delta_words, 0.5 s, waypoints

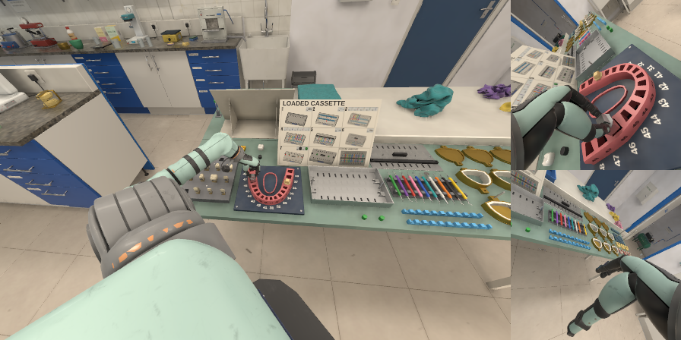R 463 389 -2, 0 100 0, 78 0 62, 81, tips 13 -10 103, 18 89 104, 3 90 105. L -42 577 502, 0 100 0, -99 0 -17, 5, tips 14 -27 105, 14 -51 106, 6 -37 53. Base. Head 52 45. Camera 1430, -4 74 68, 100 5 0

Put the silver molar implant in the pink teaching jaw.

R right 0 tipaway 0 L down 20 near 1 tipaway 0 close 5t502486496i502515495m500500500 B500500500 E500500
